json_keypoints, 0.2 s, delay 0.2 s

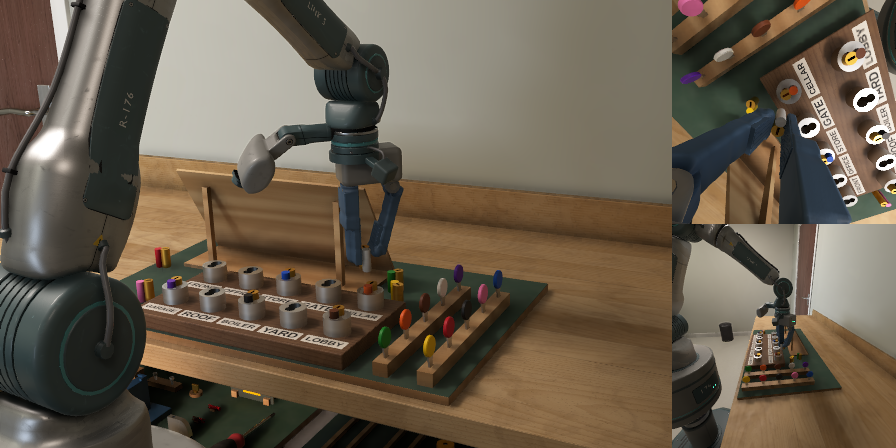R 517 133 98, 0 0 -100, -90 44 0, 14. Camera -228 -723 498, 61 74 -30, 76 -65 -5
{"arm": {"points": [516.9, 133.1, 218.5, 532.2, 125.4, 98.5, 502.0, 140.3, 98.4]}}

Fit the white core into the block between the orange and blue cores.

{"arm": {"points": [502.5, 147.4, 217.3, 509.4, 140.8, 97.3, 495.3, 155.0, 97.4]}}
